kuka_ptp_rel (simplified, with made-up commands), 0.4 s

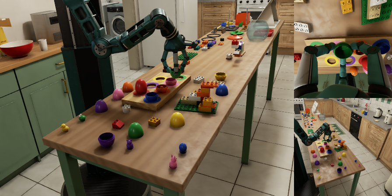R joints -77 15 105 23 -87 148, 131 422 103, 0 0 -100, 42 -91 0, 45, tips 0 -31 152, 27 16 152, -26 15 152. Torso joints 766. Base. Camera 1240 278 487, -91 1 -41, 4 100 -8

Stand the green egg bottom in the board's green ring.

PTP_REL {A1 -11.29, A2 3.27, A3 -5.01, A4 -0.37, A5 1.50, A6 -0.62}
GRIP(30.4)
